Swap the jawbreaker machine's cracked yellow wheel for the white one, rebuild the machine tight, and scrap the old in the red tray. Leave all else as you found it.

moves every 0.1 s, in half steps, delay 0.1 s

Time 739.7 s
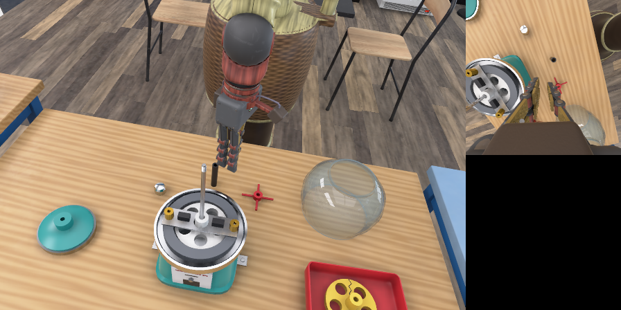C547 R517640377499600500542500591018e525485436

R549606525500456498500
R529598518500464498500
R515582511500474498500
R505558505498484499500
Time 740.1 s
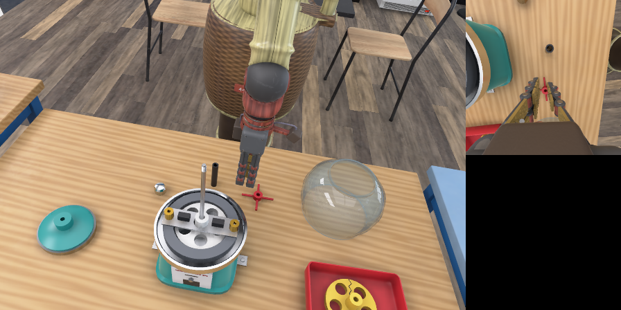C547 R524659380499600501518500598018e528495429

R501536504
R500514502
hold
hold
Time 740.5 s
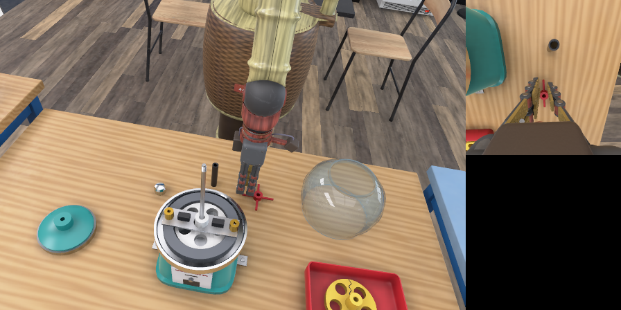C547 R525666380500600500513500599018e528501424

hold
R498504500500500500500
R499510502
R499520502
R500526502500500500490
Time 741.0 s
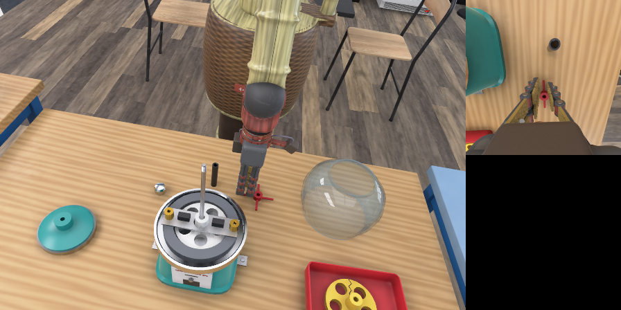C547 R525668380500600500513500599018e528503423

R501526504
R499516502500500500483
R498504500
R499500502
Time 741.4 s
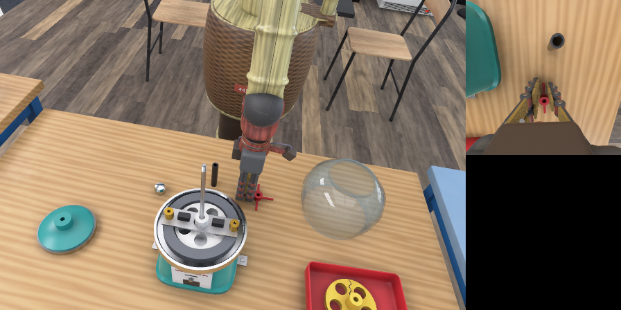C547 R525673380500600501513500599016e528507421

hold
hold
hold
hold
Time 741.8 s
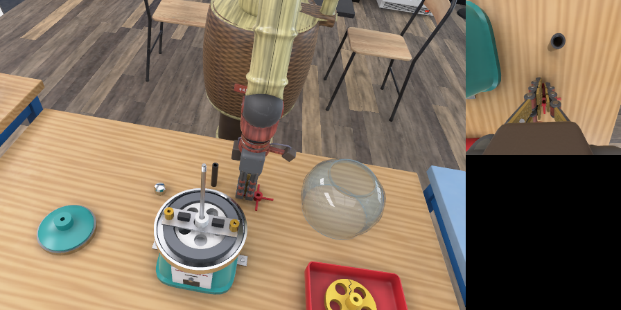C547 R525673380500600500513500599006e528507421

hold
R499496502
R499486502
R499470502498498500500
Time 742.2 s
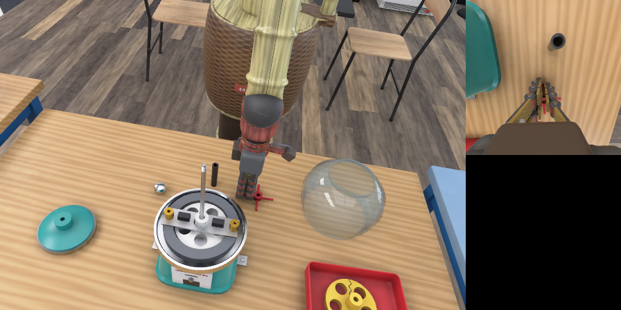C547 R525673380500600500513500599005e528506421

R498446500500496500500
R498422500500492500500
R497396497500486500500
R495378495500478500500
